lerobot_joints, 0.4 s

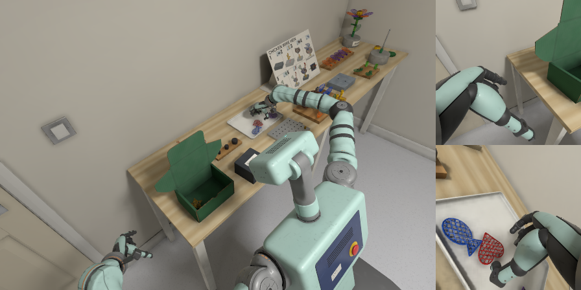R joints 113 89 -93 78 126 -56 8, 682 -411 849, 0 0 -100, 96 30 0, 39, tips 13 4 96, 13 75 97, 5 36 62. L joints -33 85 81 108 148 -83 47, 442 412 974, 0 -57 -82, -100 0 0, 61, tips 13 11 103, 13 -89 104, 5 -37 63. Torso joints 69. Base. Camera 15 403 1698, 56 -43 -71, -67 -74 -8
{"right_j1.pos": 113.5, "right_j2.pos": 89.1, "right_j3.pos": -92.8, "right_j4.pos": 77.8, "right_j5.pos": 125.9, "right_j6.pos": -56.3, "right_j7.pos": 7.6, "right_grip.pos": 48, "right_thumb_x.pos": 12.9, "right_thumb_y.pos": 4.3, "right_thumb_z.pos": 96.0, "right_index_x.pos": 12.8, "right_index_y.pos": 75.0, "right_index_z.pos": 97.3, "right_middle_x.pos": 5.4, "right_middle_y.pos": 36.5, "right_middle_z.pos": 62.3, "left_j1.pos": -33.3, "left_j2.pos": 85.4, "left_j3.pos": 81.1, "left_j4.pos": 107.6, "left_j5.pos": 147.7, "left_j6.pos": -82.9, "left_j7.pos": 46.6, "left_grip.pos": 75, "left_thumb_x.pos": 12.7, "left_thumb_y.pos": 10.6, "left_thumb_z.pos": 103.2, "left_index_x.pos": 13.4, "left_index_y.pos": -88.9, "left_index_z.pos": 103.9, "left_middle_x.pos": 5.5, "left_middle_y.pos": -36.6, "left_middle_z.pos": 62.6, "t1.pos": 69.3, "forward.pos": 0.0, "left.pos": 0.0, "turn_left.pos": 0.0}

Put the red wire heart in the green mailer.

{"right_j1.pos": 108.3, "right_j2.pos": 88.3, "right_j3.pos": -92.6, "right_j4.pos": 78.6, "right_j5.pos": 124.3, "right_j6.pos": -50.3, "right_j7.pos": 4.6, "right_grip.pos": 48, "right_thumb_x.pos": 12.8, "right_thumb_y.pos": 4.2, "right_thumb_z.pos": 96.0, "right_index_x.pos": 13.1, "right_index_y.pos": 74.7, "right_index_z.pos": 97.3, "right_middle_x.pos": 5.4, "right_middle_y.pos": 36.5, "right_middle_z.pos": 62.4, "left_j1.pos": -33.3, "left_j2.pos": 85.4, "left_j3.pos": 81.1, "left_j4.pos": 107.6, "left_j5.pos": 147.7, "left_j6.pos": -82.9, "left_j7.pos": 46.6, "left_grip.pos": 75, "left_thumb_x.pos": 12.7, "left_thumb_y.pos": 10.3, "left_thumb_z.pos": 103.3, "left_index_x.pos": 12.7, "left_index_y.pos": -89.1, "left_index_z.pos": 104.2, "left_middle_x.pos": 5.5, "left_middle_y.pos": -36.5, "left_middle_z.pos": 62.5, "t1.pos": 69.3, "forward.pos": -0.1, "left.pos": 0.0, "turn_left.pos": 0.0}
